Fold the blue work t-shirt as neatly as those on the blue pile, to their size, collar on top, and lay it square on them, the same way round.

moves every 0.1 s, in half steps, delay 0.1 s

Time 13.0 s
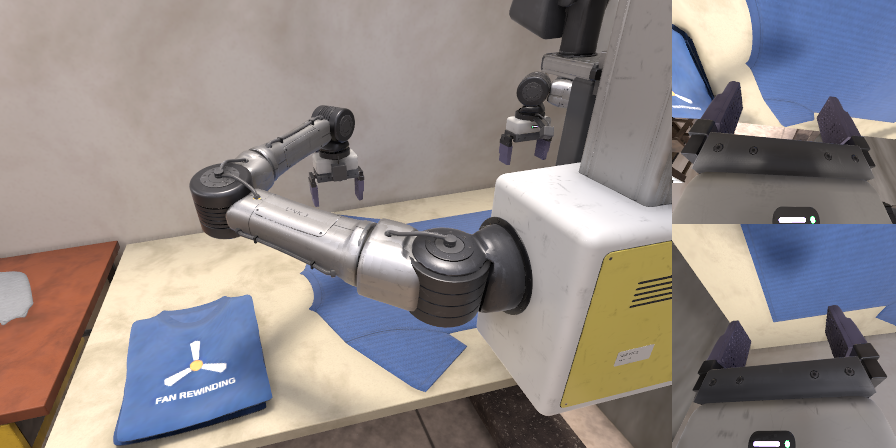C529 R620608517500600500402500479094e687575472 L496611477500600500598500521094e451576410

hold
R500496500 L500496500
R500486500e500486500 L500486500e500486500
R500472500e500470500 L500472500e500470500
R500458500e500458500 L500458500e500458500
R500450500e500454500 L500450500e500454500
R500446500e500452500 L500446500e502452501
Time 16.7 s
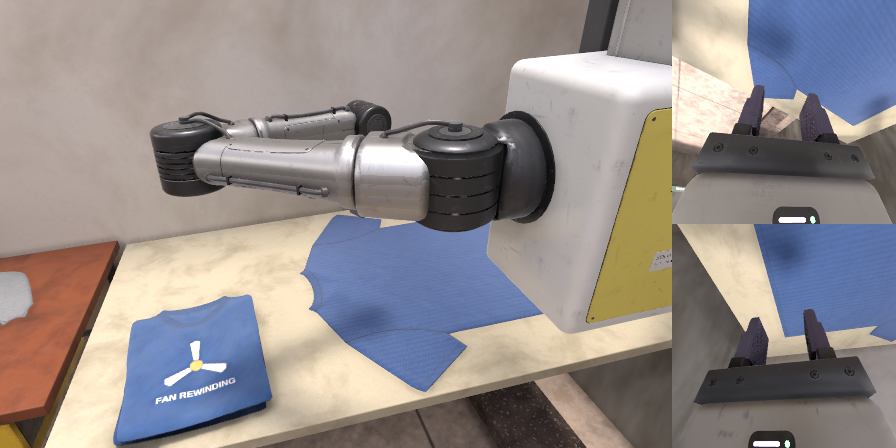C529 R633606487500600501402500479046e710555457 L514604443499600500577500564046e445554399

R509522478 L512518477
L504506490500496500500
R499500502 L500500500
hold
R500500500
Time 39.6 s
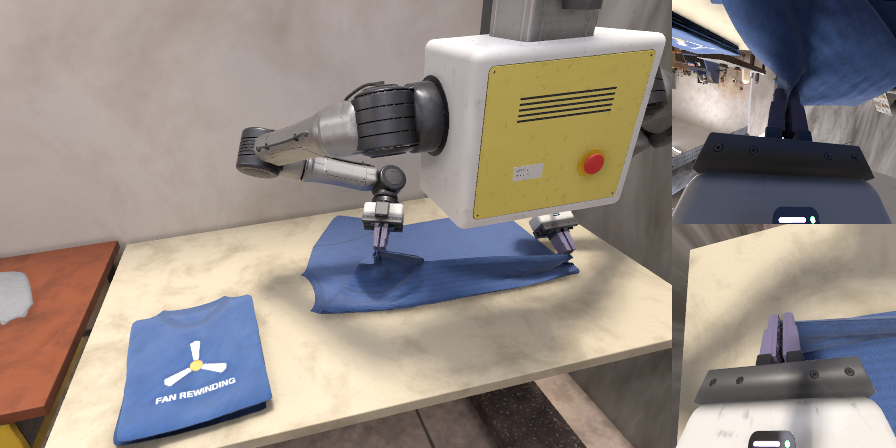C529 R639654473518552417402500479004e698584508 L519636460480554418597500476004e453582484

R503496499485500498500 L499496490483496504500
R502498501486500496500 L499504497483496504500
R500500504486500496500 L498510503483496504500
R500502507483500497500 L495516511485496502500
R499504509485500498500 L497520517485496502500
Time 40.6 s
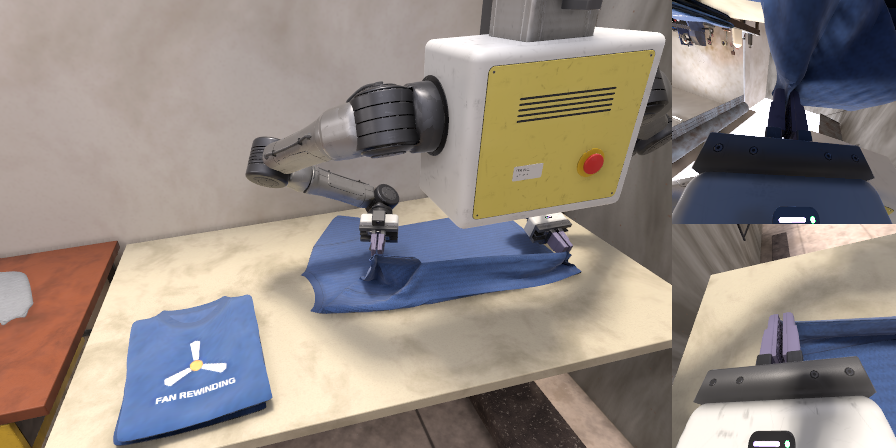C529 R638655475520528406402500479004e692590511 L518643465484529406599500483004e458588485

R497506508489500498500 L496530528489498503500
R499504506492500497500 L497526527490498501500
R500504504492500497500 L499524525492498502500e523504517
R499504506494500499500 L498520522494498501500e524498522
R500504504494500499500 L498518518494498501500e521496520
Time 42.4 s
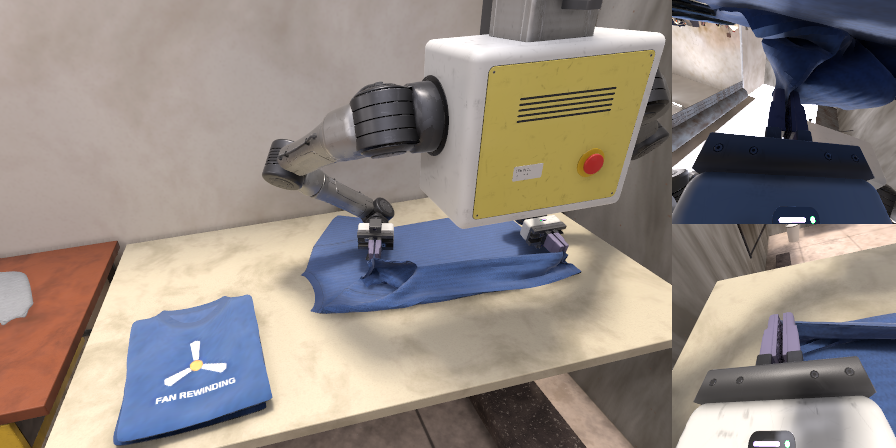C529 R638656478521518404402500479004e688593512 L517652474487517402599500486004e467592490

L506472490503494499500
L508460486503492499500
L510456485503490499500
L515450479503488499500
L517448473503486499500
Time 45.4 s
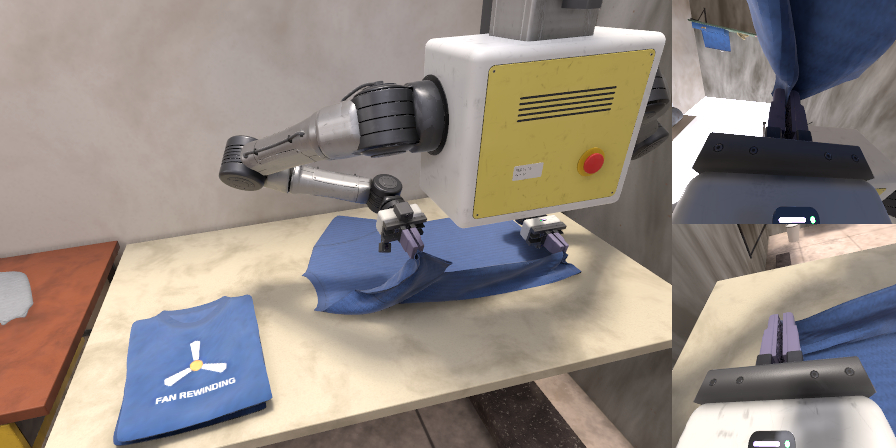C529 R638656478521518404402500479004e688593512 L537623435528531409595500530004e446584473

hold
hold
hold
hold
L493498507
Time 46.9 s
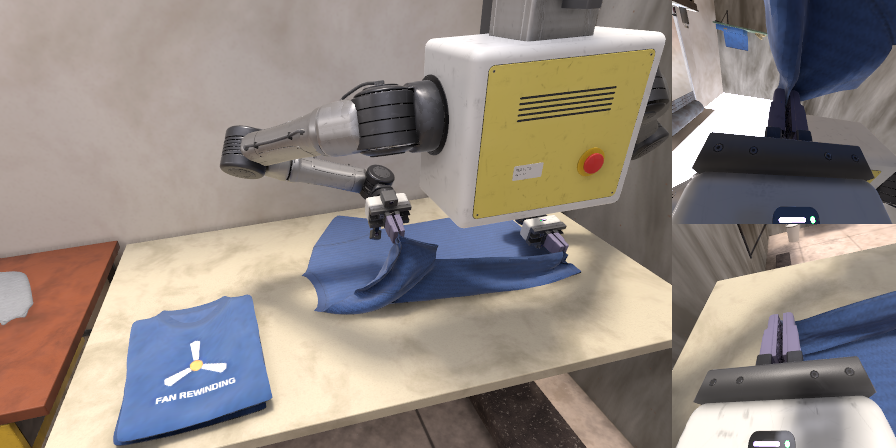C529 R638656478521518404402500479004e688593512 L529622450517528405598500518004e447579477

L481514549496512500500
L481518549497514501500
L481520549498514499500
L479524548497512501500e524502526
L480528547496512500500e525504528
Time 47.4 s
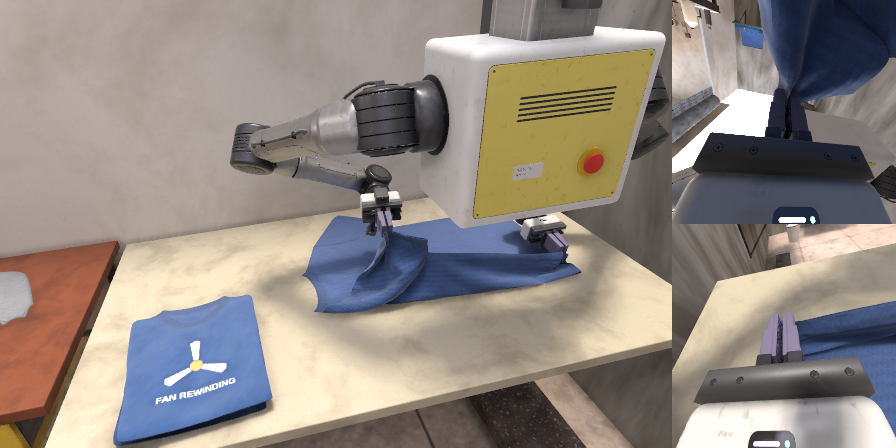C529 R638656478521518404402500479004e688593512 L524626463507525403600500507004e451579482

L482530543496512500500
L485532540497512501500
L484534537497514501500
L486536534497512501500
L488536530497512501500
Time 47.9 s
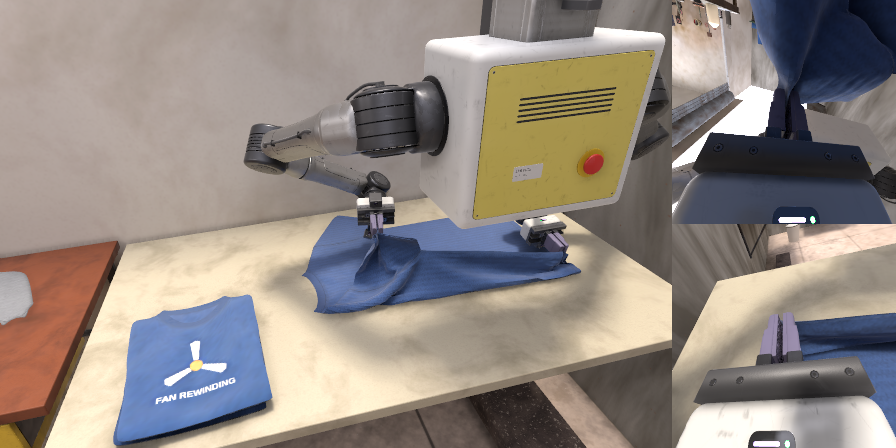C529 R638656478521518404402500479004e688593512 L519635475496521402600500496004e459582489

L487534528497512501500
L490534524498510499500
L492532521498508499500
L492530516499508502500e525508516
L493526515499508502500e526500519
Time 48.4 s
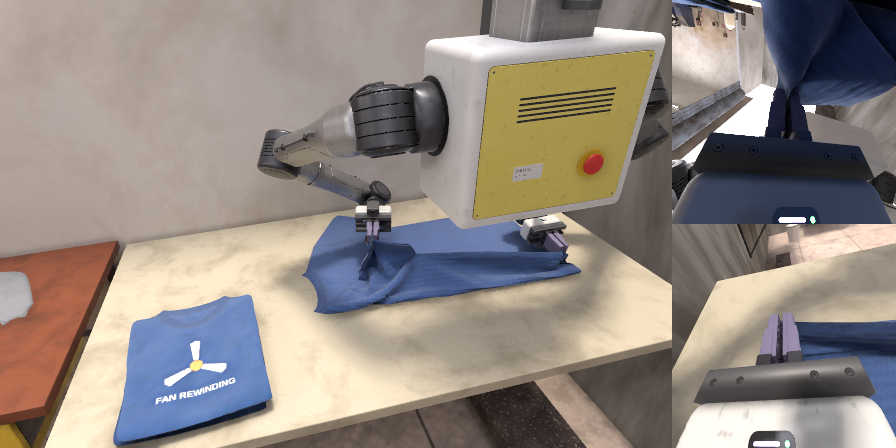C529 R638656478521518404402500479004e688593512 L517644481488519402599500488004e466587493

L495522511500508500500e523500517
L495518508500506500500e519500514
L497512505e513498510
hold
hold
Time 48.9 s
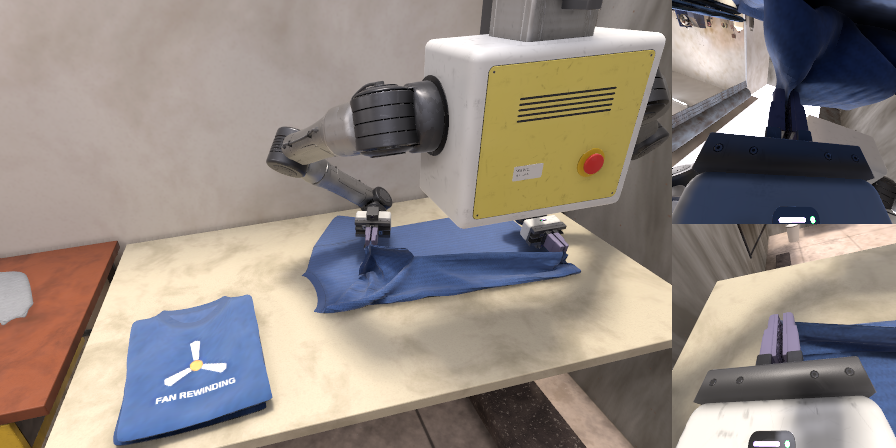C529 R638656478521518404402500479004e688593512 L516648483484518403599500484004e470586496

hold
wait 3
R501498498 L505486489
R500496496498500499500 L509474478498496499500
R499494494 L512466470498494499500
R497494493 L512466470500492500500
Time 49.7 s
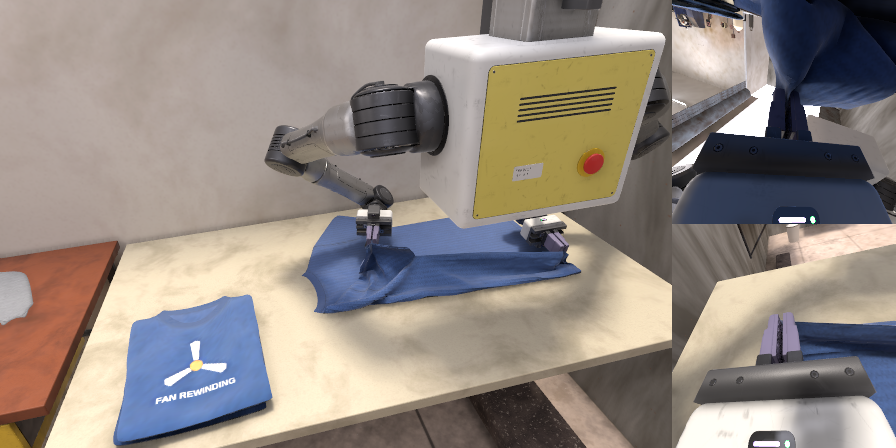C529 R638656477521517404402500479004e688593512 L517644480486518403599500486004e467585494

R500494493 L513466468502492501500
R500494493 L515466469502490501500
R500494493 L516468467500490500500
R498494492 L515470465500490500500
R501494491e501494503 L515472465503490499500e477484488
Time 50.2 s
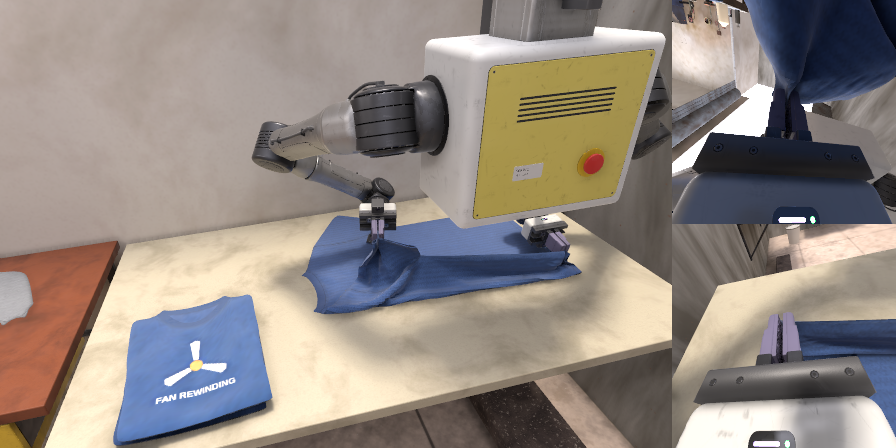C529 R638654475521517404402500479004e689593512 L521636472494519402600500494004e460581491

R502494489 L516474463503488499500
R502492489 L517474461503488499500
R500492488 L518476460502488501500
R501492487502500501500 L519476458503486499500
R501494487 L522478457503484499500
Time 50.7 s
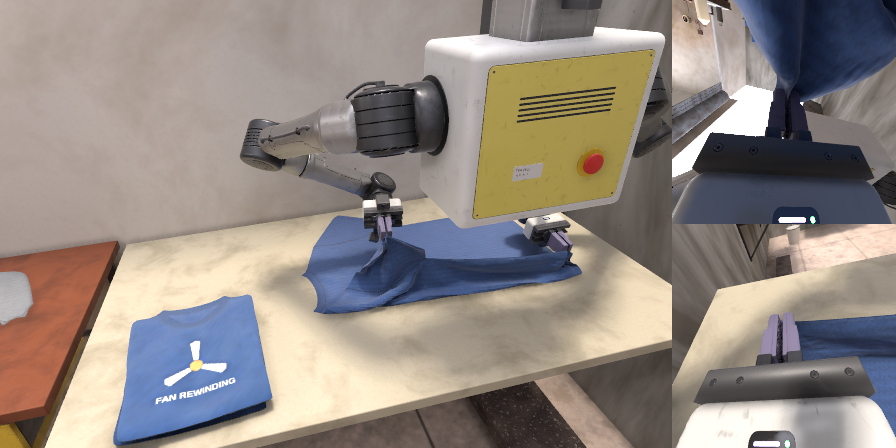C529 R638652473521517404402500479004e690591512 L525629461504522402600500504004e454578486

R502494485503500502500 L521478454504484500500
R502494482 L521480454504486500500
R503494483502500501500 L520484456504486500500
R503496483503500499500 L518490457502484501500e482498479
R503498483 L514496455500484500500
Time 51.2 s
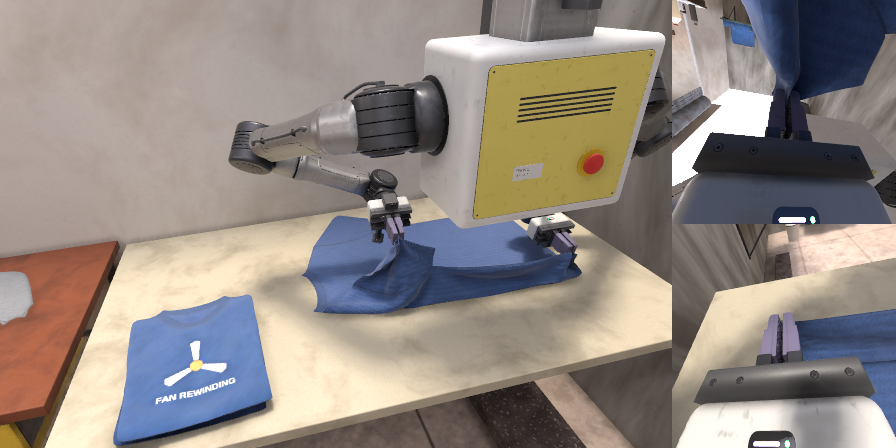C529 R638651469521520404402500479004e693590510 L530624450516525405599500517004e449578481

R503500483 L511502453500486500500
R504504482 L510508450500488500500
R504506482 L513514449500486500500
R504506482 L512520451500486500500
R503506483 L510524454500488500500
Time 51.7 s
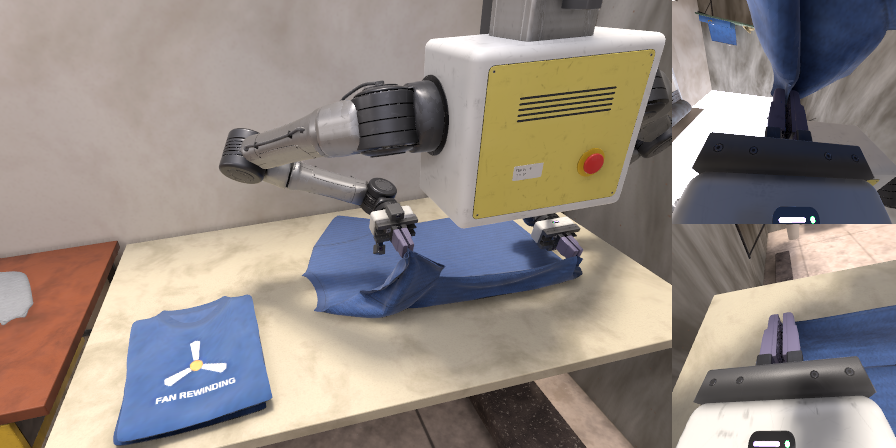C529 R639651464521520404402500479004e693591509 L533626438527525407596500528004e446581475

R502508485 L507526467500492500500
R502508489 L504524479
R501508498 L500524496
R500506504 L496524510500502500500
R497504508497500501500 L493526522498506499500
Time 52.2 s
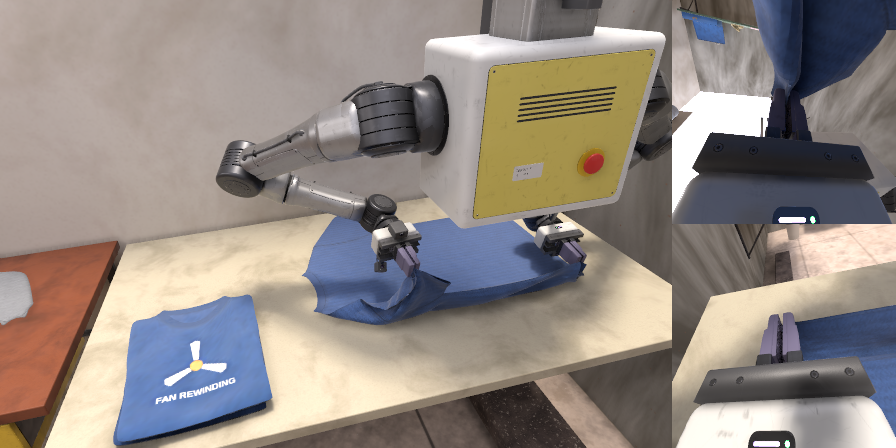C529 R640653461521520404402500479004e694592508 L535632431532525409594500533004e446586471

R498504511496500500500 L490526531497508498500
R497506512 L488526538497510498500
R497506512497500498500 L487526539496512500500e524506529
R497504512 L487526539496514500500e525504532
R499504513 L488526538496514500500
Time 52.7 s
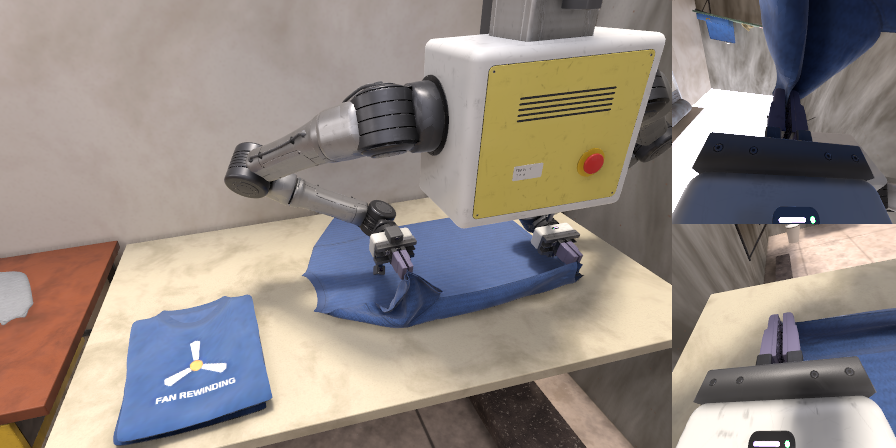C529 R639655464521518404402500478004e692594509 L532639438525522406597500526004e450588475

R497504512 L489526536497514498500
R498504511 L489526536497514498500
R497504512 L490526539497514501500
R498504515 L490526539497514501500
R498504515 L490526539498516499500
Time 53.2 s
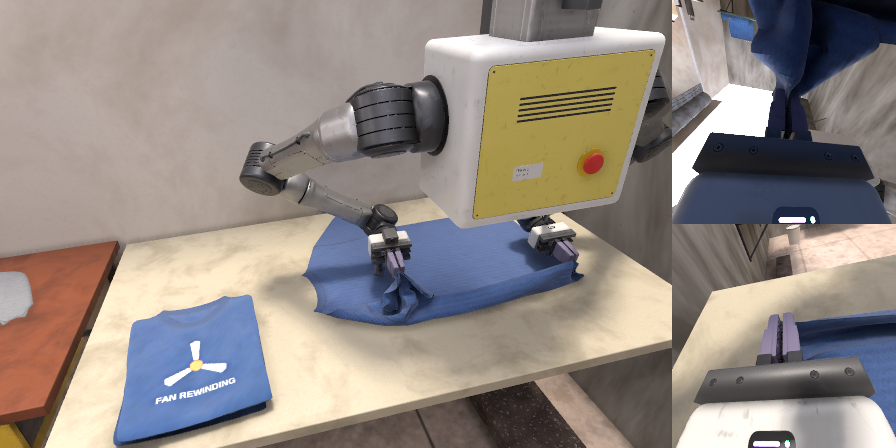C529 R639656467521517404402500478004e690594510 L529646449512518402599500513004e458591483

R497504512 L491524537498516499500
R497504512 L491520537500514500500
R497502512 L490516534500512500500
R497500512 L490514534500512500500
R498500511 L492514532500512500500
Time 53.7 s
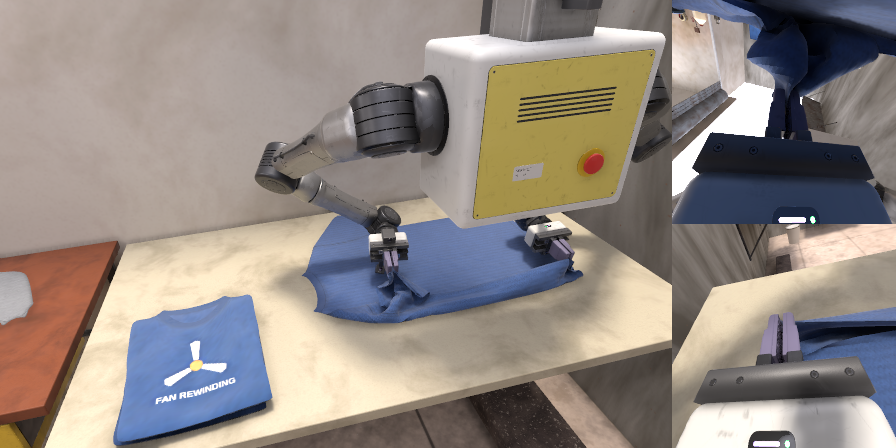C529 R638657471521517404402500479004e689594511 L527651459501517401600500500004e465593488

R498502511 L494512532500512500500e527498524
R498502511 L494510532500512500500
R497500512 L493508531500512500500
R498500511 L493508531500510500500
R496500510 L494508529502510501500
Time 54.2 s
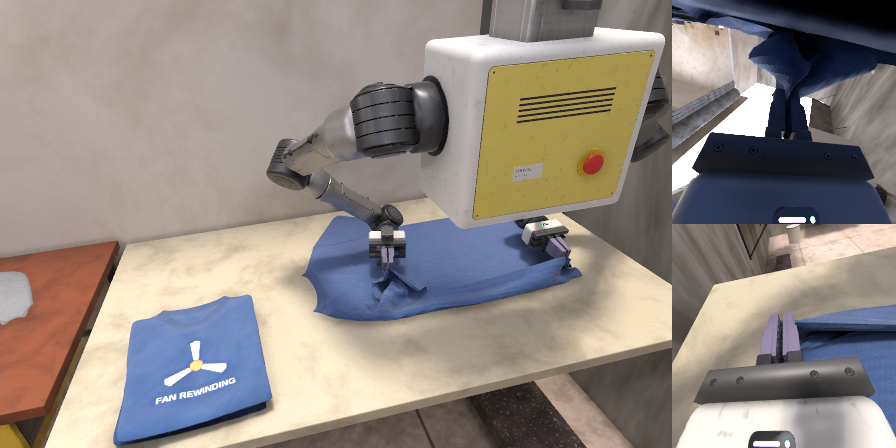C529 R637657473521517404402500478004e688594512 L525654466491517402600500491004e470593492

R497500508 L495506527500510500500
R498500511 L493504526500508500500
R499500509 L494504525500506500500
R499500506 L496502514500506500500
L499500506
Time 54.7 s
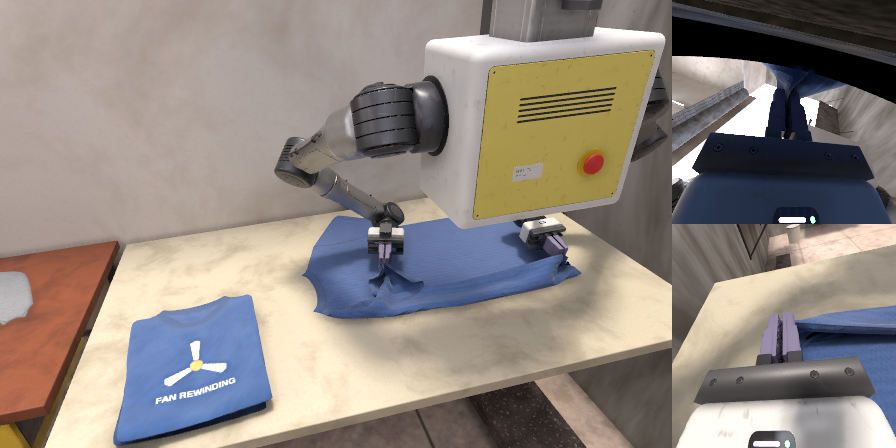C529 R637657476521517404402500479004e687594512 L523655474484517403599500484004e474593495

hold
hold
hold
hold
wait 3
R500500504499500502500 L498502503
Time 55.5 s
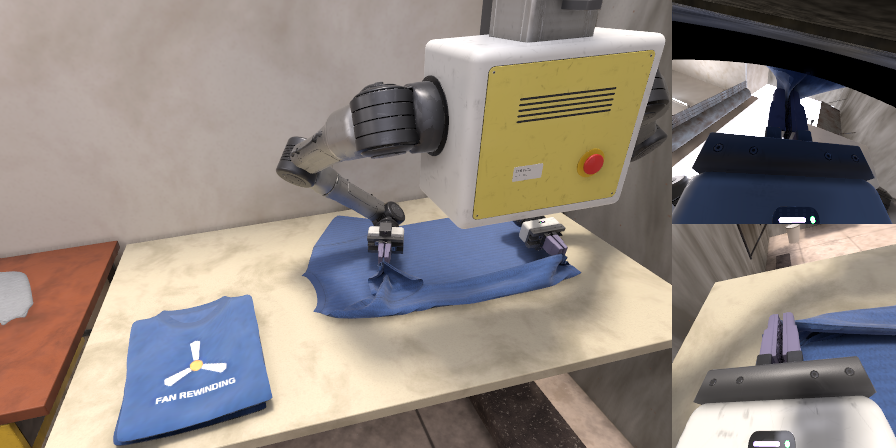C529 R637657476521517404402500478004e687594512 L523655474483517403598500483004e475593495

R499500509e493496507 L496502510
R498500515 L495502516
R496500518498500499500 L492500521499502502500
R497500520 L491502522499504502500
R497500520496500500500 L491502522497506501500
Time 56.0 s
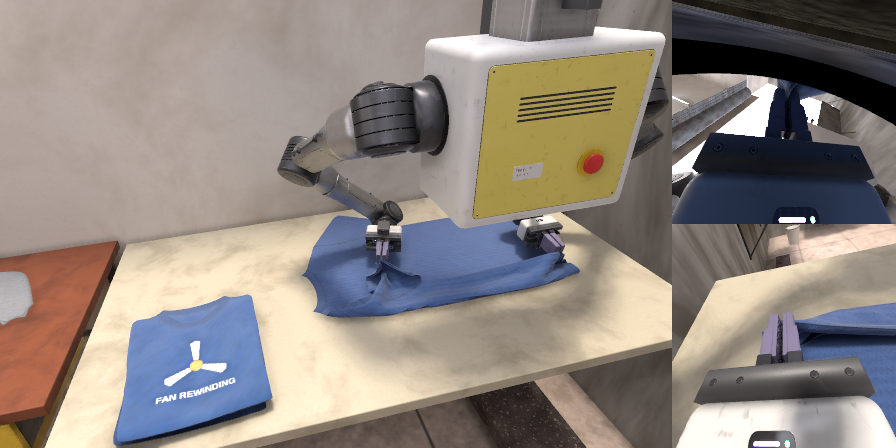C529 R636657479521516404402500479004e686594514 L522656478482516403598500482004e476593496

R497500520 L491502522
R497500520 L492502521497504501500
R497500517498500499500 L492502516
R497500512 L494502513497504501500
R499500506 L496500507
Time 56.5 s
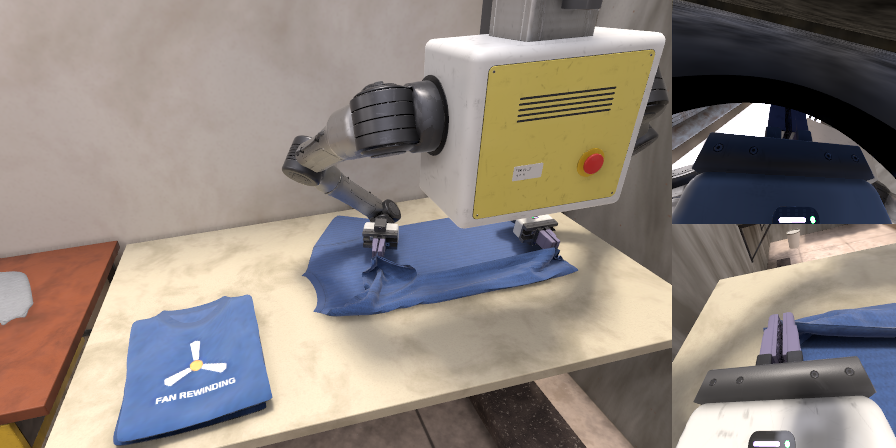C529 R635657484521514403402500479004e684594515 L520656483479514403598500479004e478593497

hold
hold
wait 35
R501500503500500500510 L501500503501500498510
R499500506500500500516 L499500506501500498516
R499500509 L497500508
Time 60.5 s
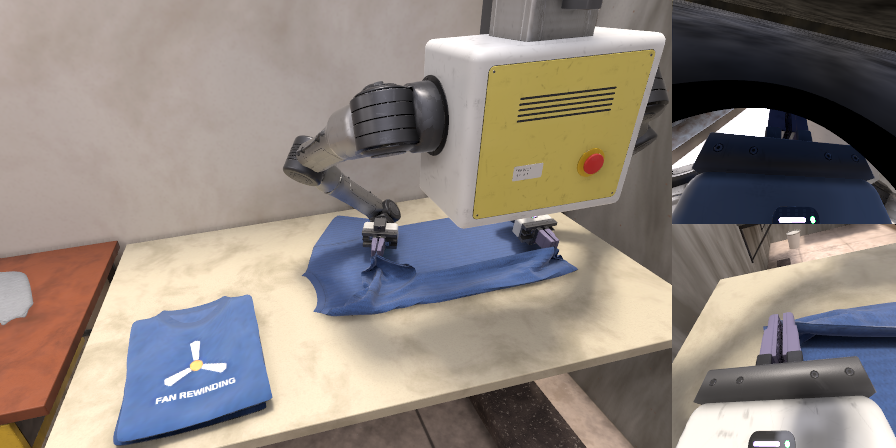C529 R635657485521514403402500479004e683594515 L519656484479514403598500478004e479593497

R498500511500500500522 L496500510502500501522
R498500511 L497500512
R499500513500500500511 L498500515500500500518
R498498518 L497500517
R498498522500500500504 L496498518500500500505e509496508
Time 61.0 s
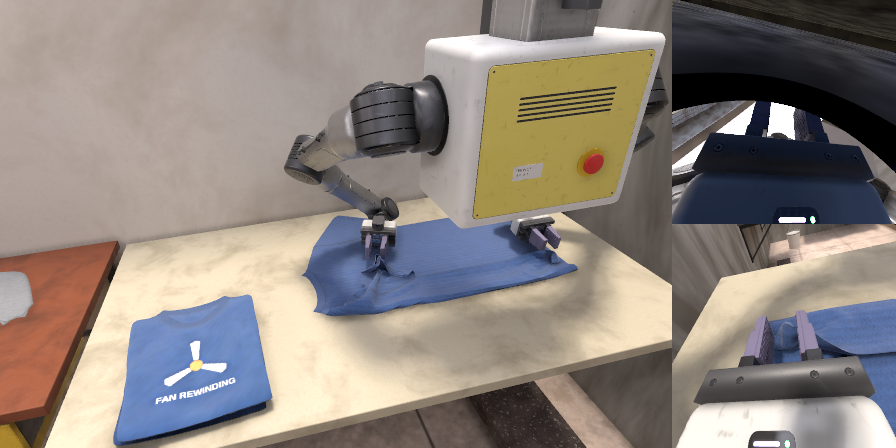C529 R635657488521514403402500479030e682594516 L519656487479515403598500479030e480593498

R497496524 L494496525e510490511
R496492528503500499506 L494492529503500499506
R497488531512500503500 L493488531511500497500
R497484531525500506506 L493482531522500495505
R497474531531500507500 L491474530530500493500
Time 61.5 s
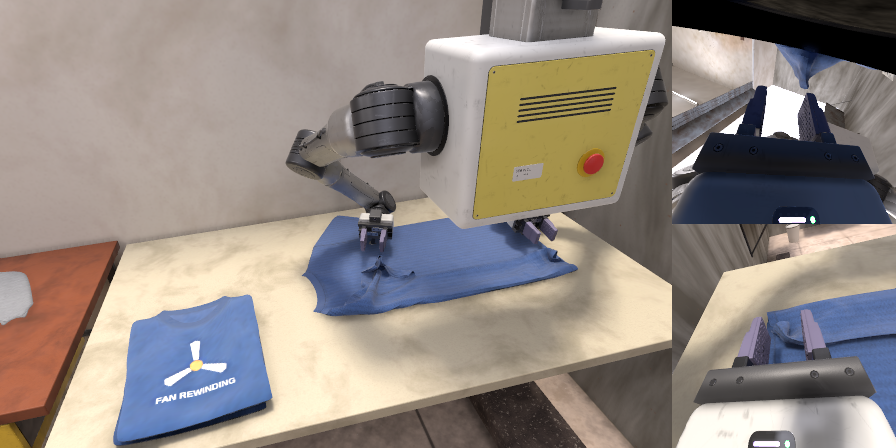C529 R634654496521523405402500479046e683591518 L517654494479522405598500479045e480588500

R497466531531500507500 L491466530532500494500
R496458528529500506500 L491458530532500494500
R497452527529500506500e529448502 L490452527530500493500
R497446524531500507500 L492446524530500493500
R497448520529500506500 L494448517528500494500
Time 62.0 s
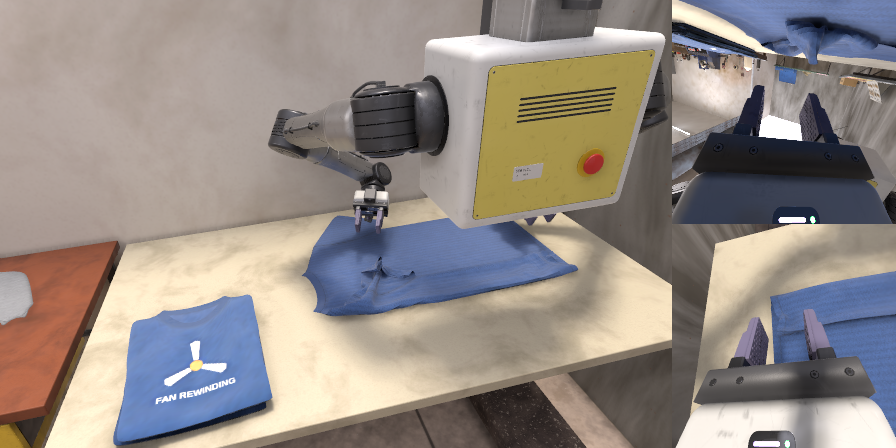C529 R634645502519546413402500478046e689581519 L515644501481547414598500478045e471577501

R500466512518500504500 L498466511518500497500e479460496
L498488503
L500500500500500500500
hold
L499500497
